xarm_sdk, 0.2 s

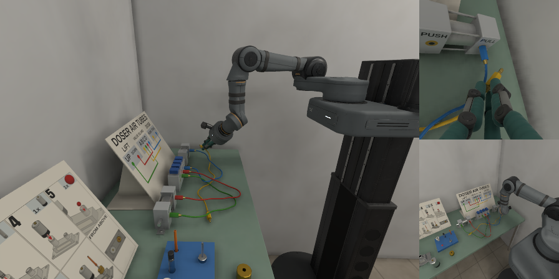R 585 -224 76, 47 -59 -66, 42 -50 75, 9. Base. Camera 540 780 477, 2 -94 -34, -100 -2 1
arm.set_servo_cartesian([585.3, -224.4, 75.5, 131.0, 0.5, 39.2])
arm.set_gripper_position(62)
base.move(0.0, 0.0, 0.0)

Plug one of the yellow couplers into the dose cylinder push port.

arm.set_servo_cartesian([584.2, -210.6, 75.5, 131.0, 0.5, 48.7])
arm.set_gripper_position(0)
base.move(0.2, 0.0, 0.0)
